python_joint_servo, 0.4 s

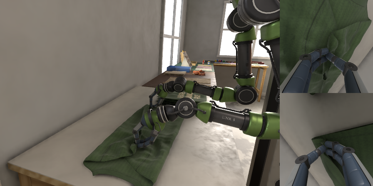R joints -1 -17 116 -21 -32 -148, 519 -238 31, 50 0 -87, -83 29 -48, 0, tips 0 -8 145, 12 5 146, -12 4 146. L joints 1 -32 129 -17 -31 -154, 424 244 44, 46 0 -89, 85 26 45, 0, tips 0 7 145, 12 -3 147, -12 -3 146. Torso joints 602. Base. Camera 204 848 431, 34 -90 -27, -94 -35 2
right.servo_j([-0.012, -0.302, 2.032, -0.375, -0.566, -2.588])
right.gripper.move(0.000)
right.move_thumb(0.000, -0.008, 0.145)
right.move_index(0.012, 0.005, 0.146)
right.move_middle(-0.012, 0.004, 0.146)
left.servo_j([0.023, -0.553, 2.248, -0.292, -0.548, -2.696])
left.gripper.move(0.000)
left.move_thumb(0.000, 0.007, 0.145)
left.move_index(0.012, -0.003, 0.147)
left.move_middle(-0.012, -0.003, 0.146)
torso.move(0.602)
base.move(0.000, 0.000, 0.000)

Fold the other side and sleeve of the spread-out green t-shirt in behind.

right.servo_j([-0.010, -0.313, 2.041, -0.373, -0.563, -2.590])
right.move_thumb(0.000, 0.026, 0.123)
right.move_index(0.012, -0.022, 0.131)
right.move_middle(-0.012, -0.020, 0.131)
left.servo_j([0.020, -0.527, 2.231, -0.294, -0.550, -2.692])
left.move_thumb(0.000, -0.024, 0.124)
left.move_index(0.012, 0.024, 0.131)
left.move_middle(-0.012, 0.024, 0.130)
